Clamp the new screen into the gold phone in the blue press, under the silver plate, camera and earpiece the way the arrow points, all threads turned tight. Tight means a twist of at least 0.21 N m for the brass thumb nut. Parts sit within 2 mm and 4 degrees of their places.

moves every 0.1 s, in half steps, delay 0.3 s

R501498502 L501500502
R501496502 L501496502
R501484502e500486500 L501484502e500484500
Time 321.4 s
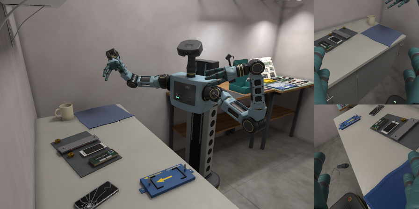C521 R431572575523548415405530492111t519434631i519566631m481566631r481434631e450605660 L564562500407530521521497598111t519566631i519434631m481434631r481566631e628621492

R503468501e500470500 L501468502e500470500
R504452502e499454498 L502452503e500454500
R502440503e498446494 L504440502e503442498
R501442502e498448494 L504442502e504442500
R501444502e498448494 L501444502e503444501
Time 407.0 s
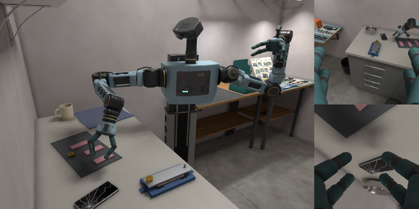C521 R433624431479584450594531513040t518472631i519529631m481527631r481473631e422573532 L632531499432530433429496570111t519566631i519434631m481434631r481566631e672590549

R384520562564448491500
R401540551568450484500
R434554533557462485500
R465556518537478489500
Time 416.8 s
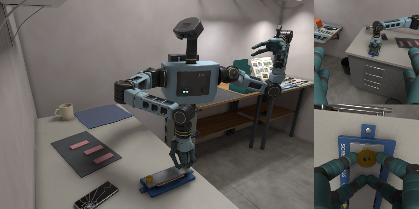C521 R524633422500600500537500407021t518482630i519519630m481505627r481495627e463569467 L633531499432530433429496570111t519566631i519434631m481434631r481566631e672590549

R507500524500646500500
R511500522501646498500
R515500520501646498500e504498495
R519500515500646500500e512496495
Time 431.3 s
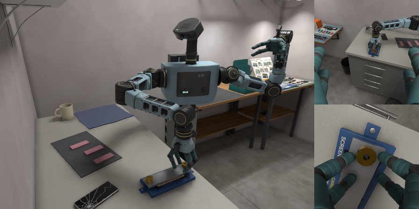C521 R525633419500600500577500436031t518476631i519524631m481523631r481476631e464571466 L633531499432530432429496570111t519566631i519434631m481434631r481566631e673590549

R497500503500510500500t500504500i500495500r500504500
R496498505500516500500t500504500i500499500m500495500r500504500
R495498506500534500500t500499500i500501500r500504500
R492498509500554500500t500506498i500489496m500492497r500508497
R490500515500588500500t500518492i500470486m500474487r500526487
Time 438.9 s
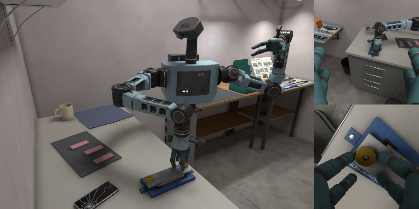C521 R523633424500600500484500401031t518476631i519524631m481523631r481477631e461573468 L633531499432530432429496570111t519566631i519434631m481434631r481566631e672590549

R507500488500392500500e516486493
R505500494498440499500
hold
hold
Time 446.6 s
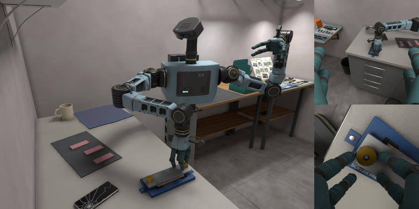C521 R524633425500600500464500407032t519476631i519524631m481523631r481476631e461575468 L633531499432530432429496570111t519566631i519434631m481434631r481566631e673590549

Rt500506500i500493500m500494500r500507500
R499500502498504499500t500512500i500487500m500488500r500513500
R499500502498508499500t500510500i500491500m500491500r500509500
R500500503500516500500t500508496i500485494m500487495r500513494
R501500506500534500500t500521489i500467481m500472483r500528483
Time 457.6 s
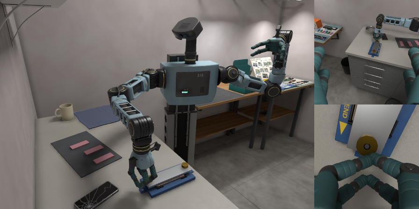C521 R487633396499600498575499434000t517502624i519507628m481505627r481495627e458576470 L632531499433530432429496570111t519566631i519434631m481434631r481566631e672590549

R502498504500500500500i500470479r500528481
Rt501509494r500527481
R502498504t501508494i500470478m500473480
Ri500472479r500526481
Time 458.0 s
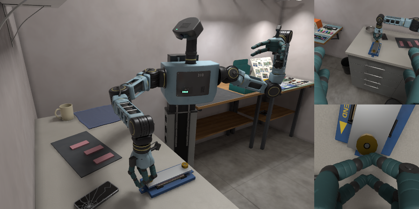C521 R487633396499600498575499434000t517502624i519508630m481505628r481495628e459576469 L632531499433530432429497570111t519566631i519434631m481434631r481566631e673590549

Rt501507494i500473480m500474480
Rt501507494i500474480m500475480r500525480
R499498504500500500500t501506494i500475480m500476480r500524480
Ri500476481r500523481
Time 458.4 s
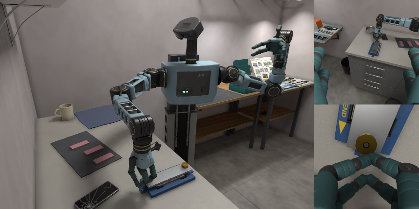C521 R487633396498600497574499433000t518501624i519506629m481505628r481495628e459576469 L632531499432530432429496570111t519566631i519434631m481434631r481566631e673590549

Rt500506495i500477481m500477481r500522482
Rt500505495i500478482m500478482r500521482
Rm500479483r500521483
Rt500502498i500481485m500482486r500518486
Rt500490504i500496496m500498497r500502497
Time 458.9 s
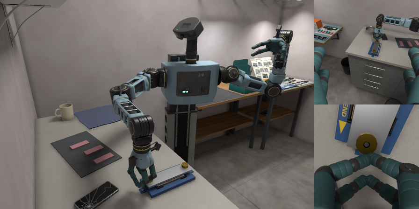C521 R487633396498600497574499433000t518499620i519507627m481505625r481495625e459576469 L632531499432530432429496570111t519566631i519434631m481434631r481566631e672590549

Rt500476507i500517504m500519505r500481505
Rt500472507i500527506m500528506r500472506
Rt500479506i500526506m500524506r500477506
Rt500491503i500513502m500512502r500488502
Rt500499502i500503500m500503501r500497501
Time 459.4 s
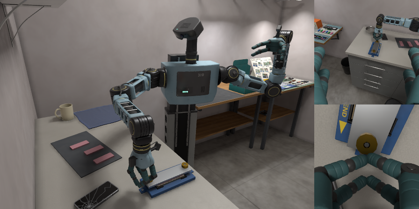C521 R487633396498600498574500433013t518484626i519513628m481513627r481487627e459576469 L632531499432530432429496570111t519566631i519434631m481434631r481566631e672590549

Ri500498499m500499500r500501500
Rt500502500i500497499m500498500
Rt500502500m500498500r500502500
Rt500502501i500498500m500498500r500502500
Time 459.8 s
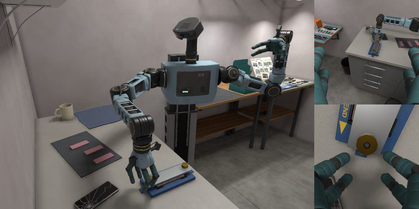C521 R487633396498600497574500433040t518472630i519529631m481528631r481471631e459576469 L632531499432530432429496570111t519566631i519434631m481434631r481566631e672590549

Ri500498500
Rt500501501m500498500r500502500
hold
R508500509501494498500t500501500i500499500
R524504525504484498500
R533506535505480497500t500501500i500499499m500499500r500501500
R530504533504484498500
R521502522i500499500
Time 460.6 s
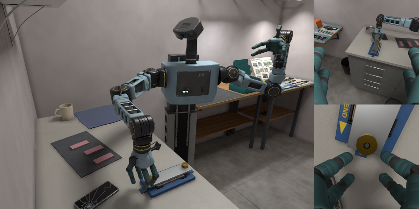C521 R488633398499600498577500436037t518473631i519527631m481527631r481473631e459576469 L632531499432530432429496570111t519566631i519434631m481434631r481566631e672590549

R511500512
hold
hold
hold
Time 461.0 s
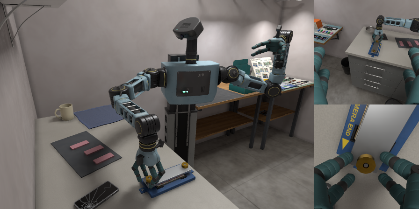C521 R493634402500600500581500441035t518474631i519526631m481526631r481474631e458577470 L632531499432530432429496570111t519566631i519434631m481434631r481566631e672590549

R493498496
R488496490498500499500
R483496486
R483496486
hold
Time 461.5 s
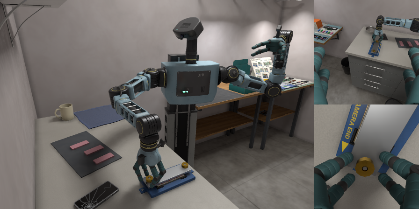C521 R492634402500600500581500441035t518474631i519526631m481526631r481474631e458577470 L632531499432530432429496570111t519566631i519434631m481434631r481566631e672590549

hold
R497498500
hold
hold
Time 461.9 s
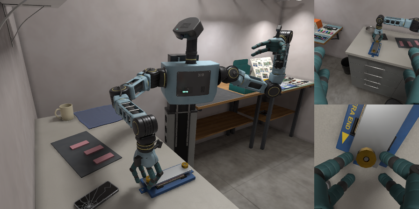C521 R490633399500600500581500441035t518474631i519526631m481526631r481474631e459577470 L632531499432530432429496570111t519566631i519434631m481434631r481566631e672590549

Rt500506500i500494500m500494500r500505500
Rt500512500i500488500m500488500r500511500
R499498502t500512500i500487500m500488500r500511500
Rt501503500i500498500m500492500r500508500
Rt501513494i500480491m500484493r500515493
Rt500525486i500462476m500469480r500530481
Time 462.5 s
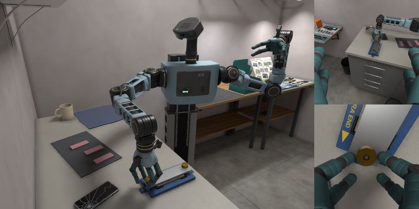C521 R490633399500600500581500441024t518480632i519520632m481519631r481480631e459576469 L632531499432530432429496570111t519566631i519434631m481434631r481566631e672590549

Rt500533479i500452463m500463468r500538469
Rt500532481i500454465m500470475r500530476
Rt500533481i500453464m500469475r500531476
Ri500453464m500470475
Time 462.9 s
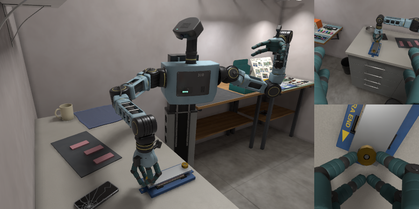C521 R490634399500600500581500441019t518483630i519518631m481504626r481494626e459576469 L632531499432530433429496570111t519566631i519434631m481434631r481566631e672590549

hold
hold
R506496505500490500500
R506496505500480500500
R507496504500474500500
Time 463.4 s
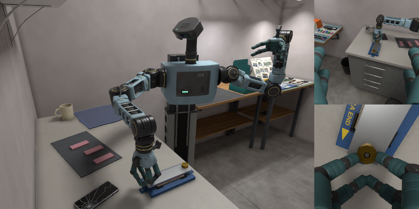C521 R489634398500600499581499441017t518484629i519518631m481504626r481495626e458576470 L632531499432530433429496570111t519566631i519434631m481434631r481566631e672590549

R509496505500470500500
R509496505502470501500
R509496508503470500500
R509496508501476498500
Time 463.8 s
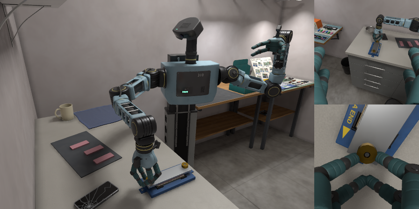C521 R490634398500600499586499450017t518484629i519518631m481504626r481495626e459576469 L632531499432530433429496570111t519566631i519434631m481434631r481566631e672590549

R501496506500500500500
hold
Rt500530483i500453463
hold
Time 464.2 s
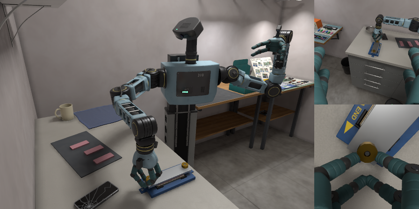C521 R490634397501600499592499462017t518485629i519518631m481504626r481495626e460576469 L632531499432530433429496570111t519566631i519434631m481434631r481566631e672590549

hold
R504496508500500500500
R501496508500516500500
R500496510500534500500
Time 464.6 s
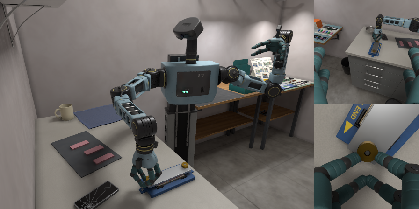C521 R490633397500600499591500458016t518485629i519517631m481504626r481495626e460576469 L632531499432530433429496570111t519566631i519434631m481434631r481566631e673590549

R495496512500548500500
R497496513501550498500
R500496513501536498500
hold
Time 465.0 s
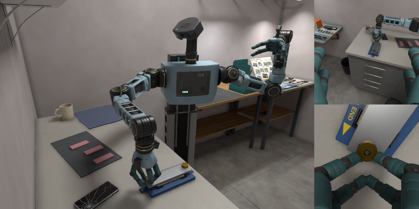C521 R489633397500600499582499443014t518485629i519516631m481504626r481495626e459576469 L632531499432530433429496570111t519566631i519434631m481434631r481566631e672590549

R505496509
hold
hold
R502496504500500500500
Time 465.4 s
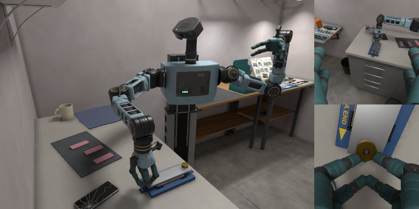C521 R488634398500600499573499431013t517486629i519515630m481504626r481495626e458577470 L632531499432530433429496570111t519566631i519434631m481434631r481566631e672590549

hold
R503496505
hold
R500498503500500500500
hold
Rm500471475r500530476
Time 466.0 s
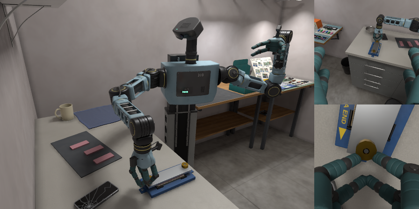C521 R488634398500600499573499431012t517486629i519515630m481504626r481495626e458577470 L632531499432530433429496570111t519566631i519434631m481434631r481566631e672590549

hold
Rt501528484m500472475r500529475
Ri500468473m500470473r500530474
Rm500471473
Rt501515490i500468472m500472473r500529474
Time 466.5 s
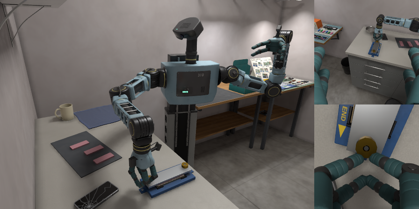C521 R487634396500600499572499431000t518498624i519504626m481504626r481495626e459576469 L632531498433530433429496570111t519566631i519434631m481434631r481566631e672590549

Rt501514490i500469472m500473474r500528475
Rt501506495i500478482m500481484r500519484
Rt501488504i500501498m500504500r500496500
Rt501473507i500522505m500524506r500476506
Rt501471508i500528506m500528507r500473507
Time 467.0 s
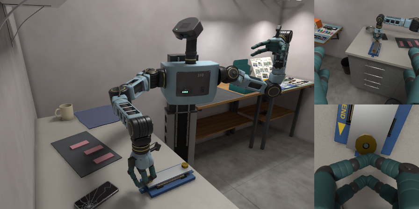C521 R487633396500600498572499431000t518499623i519505627m481505625r481495625e459576469 L632531499433530433429496570111t519566631i519434631m481434631r481566631e672590549

Rt501474507i500527506m500521505r500479505
R502502504t500490502i500515502m500509501r500491501
Rt500500501i500502500m500501500r500499500
Rt500504499i500496499m500499500
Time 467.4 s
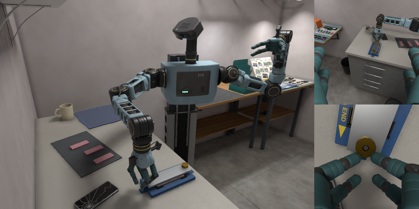C521 R488633398500600499573499431034t519474630i519524631m481525630r481475630e459577470 L632531500432530432429497570111t519566631i519434631m481434631r481566631e673590549

Rt500504499m500498500r500502500
Rt500503500i500496500
Rm500498500r500502500
Ri500498500
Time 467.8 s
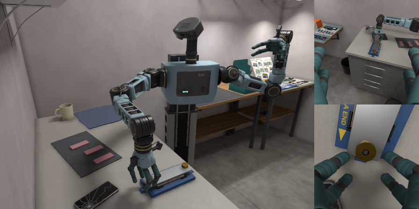C521 R488633398500600499573499431041t519471631i519529631m481529631r481471631e459577470 L632531499432530433429496570111t519566631i519434631m481434631r481566631e673590549

Rt500501500r500502500
Rm500499500
Rt500501500m500499500
Ri500499500
Rt500501500m500499500r500501500
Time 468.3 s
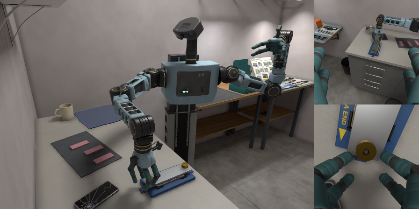C521 R488633398500600499573499431036t519474631i519526631m481527631r481474631e459577469 L632531499432530432429496570111t519566631i519434631m481434631r481566631e672590549

Rm500499500
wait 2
R502498504
R506498508502496501500
R509498505502464501500
R513498500502428501500
R514498496500400500500
R517500496500388500500
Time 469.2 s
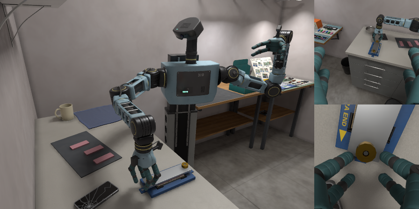C521 R489633398500600499580500440035t519474631i519526631m481526631r481474631e459577469 L632531499432530432429496570111t519566631i519434631m481434631r481566631e672590549

R517500498500386500500
R519498502500386500500
R518498507500386500500
R516498508499390502500
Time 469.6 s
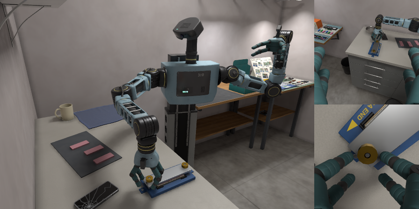C521 R492633397500600500600500495035t519474631i519526631m481526631r481474631e461576468 L632531499432530432429496570111t519566631i519434631m481434631r481566631e672590549

R509500508499420502500
R505500504500458500500
R500500503
hold
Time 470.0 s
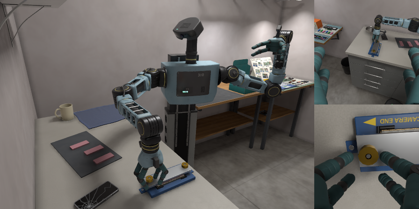C521 R495633398500600499583501556035t519474631i519526631m481526631r481474631e462576468 L632531499432530432429496570111t519566631i519434631m481434631r481566631e672590549

hold
R501498506t500504500i500495500m500496500r500504500
R501500508t500512500i500487500m500488500r500511500
R502500507t500512500r500511500
R501500506t500508500i500495500m500489500r500511500
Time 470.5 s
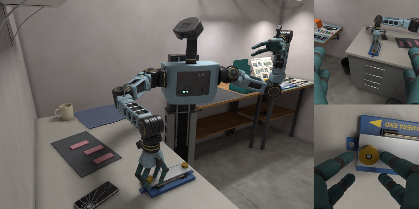C521 R495633399500600500580500561030t519477631i519524631m481524631r481476631e462576468 L632531499432530432429496570111t519566631i519434631m481434631r481566631e672590549

Rt500507497i500488495m500493497r500507497
Rt500520490i500469484m500476487r500523487
Rt500531482i500455469m500464473r500535474
Rt500533479i500453464m500467472r500533473
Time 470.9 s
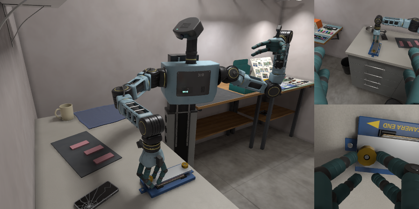C521 R496633399500600500580500560021t519482632i519519632m481513630r481487630e461576468 L632531499432530432429496570111t519566631i519434631m481434631r481566631e672590549

R499498502500506500500t500532480m500470475r500530476
R499498502500512500500r500529477
R496498502500520500500m500471476
R496498502500524500500
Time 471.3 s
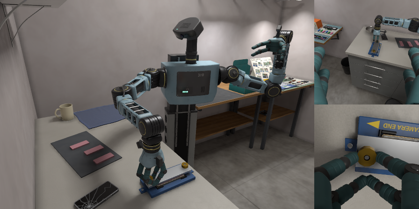C521 R495634399500600500581500559018t519483630i519518631m481504626r481495626e461576468 L632531499432530433429496570111t519566631i519434631m481434631r481566631e672590549

R496498502499528502500
R496498502499528502500
R496496502497528500500
R497496500498528499500
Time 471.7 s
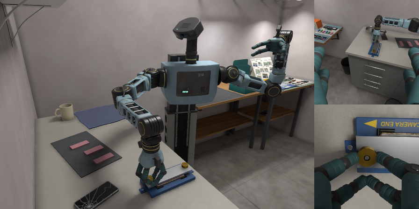C521 R495634399500600500587500549018t518483630i519518631m481504626r481495626e461576468 L632531499432530432429496570111t519566631i519434631m481434631r481566631e672590549

R497498500500524500500
R497498500500518500500
R499498502500512500500
R499498502500510500500
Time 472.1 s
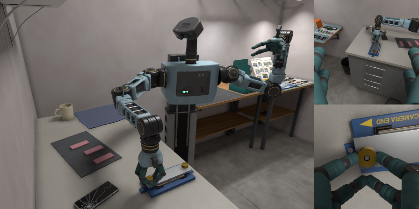C521 R494634398500600500594500534018t517483630i519518631m481504626r481495626e461577468 L632531499432530432429496570111t519566631i519434631m481434631r481566631e672590549

R499498502500510500500
R500498503500498500500
hold
hold
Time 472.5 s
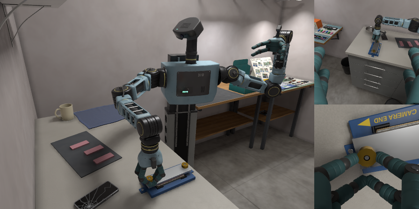C521 R494633398500600500596500530018t517483630i519518631m481504626r481495626e461577468 L632531499432530432429496570111t519566631i519434631m481434631r481566631e672590549

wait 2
Rt501522490i499465480m500479486r500521486
Rt500505498i500491497m500495497r500505497
Rt500499500i500502500m500501500r500499500
Rt500497500i500504500m500503500r500497500
Rt501494500i500506500m500509501r500491501
Rt501492500i500506499m500513503r500487503
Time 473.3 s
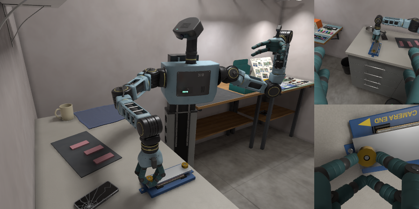C521 R494633398500600500595500532021t517482630i519519631m481506626r481494626e461577468 L632531499432530432429496570111t519566631i519434631m481434631r481566631e672590549

Rt501494501i500504500m500514504r500487504
Rt501499501m500511503r500490504
Rm500507502r500493502
Rm500504501
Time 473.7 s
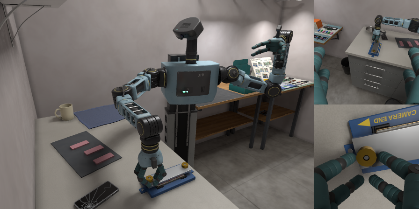C521 R494633398500600500595500532035t518474631i519526631m481517629r481482629e461577468 L632531499432530432429496570111t519566631i519434631m481434631r481566631e672590549

Rm500503501
Ri500499500r500498501
hold
hold
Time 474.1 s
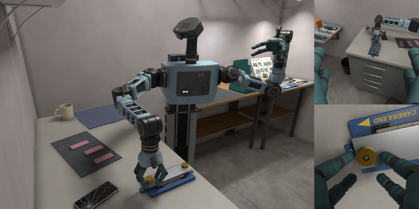C521 R494633398500600500595500532035t519475631i519526631m481525631r481475631e461577468 L632531499432530432429496570111t519566631i519434631m481434631r481566631e672590549

R499480502t500492500i500508500m500508500r500492500
R497458503497500500500t500487500i500513500m500513500r500488500
R498436512490500500500i500511500
R498426522483500499500
R496430533473500498500
R497440542464500499500
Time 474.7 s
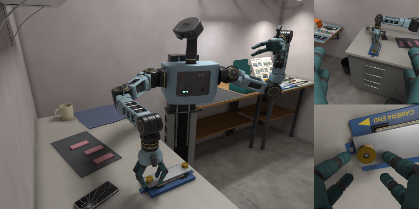C521 R494628399500600498595501532055t519464631i519535632m481535631r481465631e460575469 L633531499432530433429496570111t519566631i519434631m481434631r481566631e672590549

R497448544462500499500r500499500
R499450546460500498500
R499452546460500498500
R499452546460500498500
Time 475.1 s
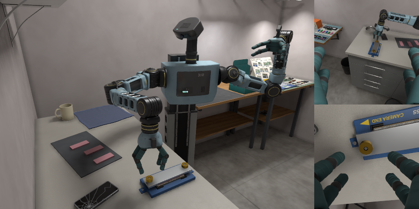C521 R494617404500598481595506531059t519462631i519537631m481538631r481463631e447572477 L632531499432530433429496570111t519566631i519434631m481434631r481566631e672590549

R498454543463500498500
R498458540466500498500
R499466533472500500500
R500474526477500499500
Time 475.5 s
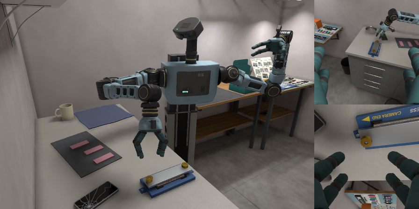C521 R494609411501590457595513528059t519462631i519537631m481538631r481462631e437570487 L632531499432530433429496570111t519566631i519434631m481434631r481566631e672590549

R500486516
hold
hold
hold
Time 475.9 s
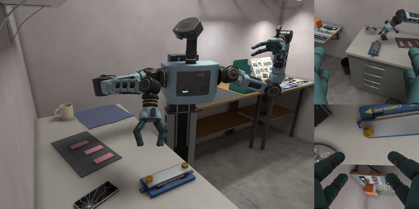C521 R494603416501582442595517526059t519462631i519537631m481538631r481462631e433570493 L632531499432530433429496570111t519566631i519434631m481434631r481566631e672590549

hold
hold
hold
hold
